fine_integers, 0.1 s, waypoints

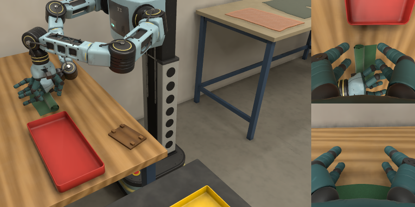R 608 35 49, 97 -1 -23, -1 -100 0, 80, tips 19 -48 131, 19 48 131, -19 49 132, -19 -48 131. L 528 181 101, 0 0 -100, 100 -1 0, 51, tips 19 34 131, 19 -33 131, -19 -33 131, -19 34 131. Base. Camera 706 1212 685, -46 -70 -55, -84 55 0
60824,3483,4886,24591,-152,19417,8025,1898,-4849,13075,1857,4797,13116,-1857,4856,13165,-1857,-4759,13110,52752,18127,10126,22276,22112,-7,5127,1859,3402,13120,1857,-3344,13091,-1857,-3343,13084,-1857,3380,13092,0,0,0

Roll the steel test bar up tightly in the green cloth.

54567,3597,6922,24588,-153,19406,8121,1898,-4904,13113,1857,4813,13074,-1857,4802,13090,-1857,-4846,13129,52702,18152,10129,22295,22118,-39,5189,1859,3436,13121,1857,-3380,13095,-1857,-3379,13088,-1857,3375,13098,-25,49,2
